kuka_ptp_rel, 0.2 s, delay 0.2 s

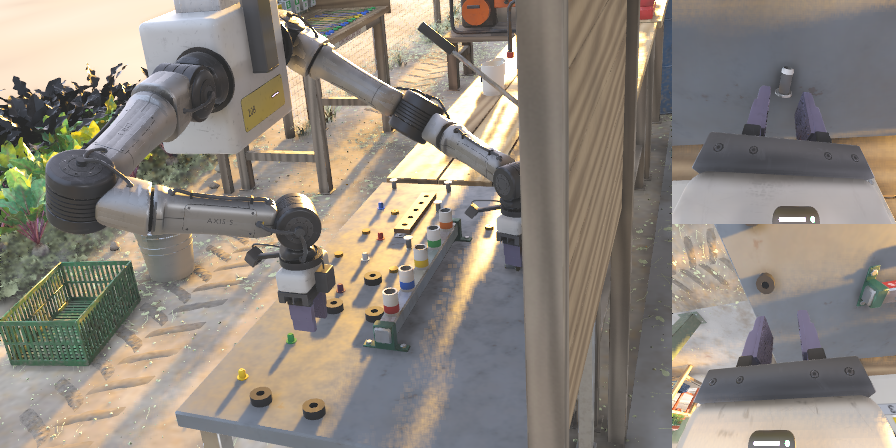R joints -6 85 -15 117 75 -74 33, 349 -477 165, 0 0 -100, 5 100 0, 33. L joints 57 2 -69 47 53 -80 22, 614 28 37, 0 0 -100, 33 95 0, 33. Torso joints 423. Camera 855 -1532 837, -35 85 -40, 94 33 -12

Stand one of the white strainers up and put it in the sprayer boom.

R: PTP_REL {A1 0.03, A2 -0.07, A3 -0.01, A4 0.03, A5 -0.04, A6 -0.06, A7 0.03}
L: PTP_REL {A1 -0.30, A2 -0.47, A3 0.00, A4 -1.35, A5 -0.18, A6 0.87, A7 -0.61}
